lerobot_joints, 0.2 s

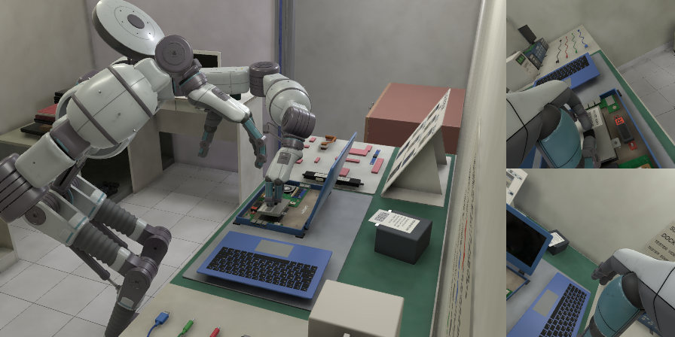R joints 137 92 -64 118 -97 94 -143, 560 -536 311, 1 0 -100, 97 -25 1, 119, tips 21 -14 152, 30 130 154, 6 130 155. L joints 128 10 -94 88 115 -56 -31, 645 -264 41, -8 2 -100, 21 98 0, 5, tips 24 -40 134, 27 -74 136, 9 -56 78. Torso joints 280. Base. Camera 718 -1581 754, -9 91 -41, 100 10 -1
{"right_j1.pos": 137.0, "right_j2.pos": 92.1, "right_j3.pos": -63.8, "right_j4.pos": 118.1, "right_j5.pos": -96.8, "right_j6.pos": 93.8, "right_j7.pos": -142.6, "right_grip.pos": 100, "right_thumb_x.pos": 21.3, "right_thumb_y.pos": -13.6, "right_thumb_z.pos": 151.9, "right_index_x.pos": 29.9, "right_index_y.pos": 129.6, "right_index_z.pos": 153.6, "right_middle_x.pos": 5.8, "right_middle_y.pos": 130.3, "right_middle_z.pos": 154.5, "left_j1.pos": 128.5, "left_j2.pos": 10.2, "left_j3.pos": -93.8, "left_j4.pos": 87.5, "left_j5.pos": 114.9, "left_j6.pos": -56.0, "left_j7.pos": -30.8, "left_grip.pos": 4, "left_thumb_x.pos": 23.9, "left_thumb_y.pos": -40.1, "left_thumb_z.pos": 133.5, "left_index_x.pos": 27.1, "left_index_y.pos": -74.4, "left_index_z.pos": 135.7, "left_middle_x.pos": 8.8, "left_middle_y.pos": -56.1, "left_middle_z.pos": 78.3, "t1.pos": 280.3, "forward.pos": 0.0, "left.pos": 0.0, "turn_left.pos": 0.0}

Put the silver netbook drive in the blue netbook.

{"right_j1.pos": 137.0, "right_j2.pos": 92.1, "right_j3.pos": -63.8, "right_j4.pos": 118.2, "right_j5.pos": -96.8, "right_j6.pos": 93.9, "right_j7.pos": -142.6, "right_grip.pos": 100, "right_thumb_x.pos": 21.2, "right_thumb_y.pos": -13.5, "right_thumb_z.pos": 151.9, "right_index_x.pos": 30.0, "right_index_y.pos": 129.5, "right_index_z.pos": 153.6, "right_middle_x.pos": 5.7, "right_middle_y.pos": 130.2, "right_middle_z.pos": 154.5, "left_j1.pos": 128.4, "left_j2.pos": 9.7, "left_j3.pos": -94.4, "left_j4.pos": 86.4, "left_j5.pos": 116.5, "left_j6.pos": -56.9, "left_j7.pos": -30.7, "left_grip.pos": 0, "left_thumb_x.pos": 25.7, "left_thumb_y.pos": -51.1, "left_thumb_z.pos": 128.6, "left_index_x.pos": 28.7, "left_index_y.pos": -64.6, "left_index_z.pos": 130.7, "left_middle_x.pos": 8.8, "left_middle_y.pos": -56.2, "left_middle_z.pos": 79.1, "t1.pos": 280.8, "forward.pos": 0.0, "left.pos": 0.0, "turn_left.pos": 0.0}
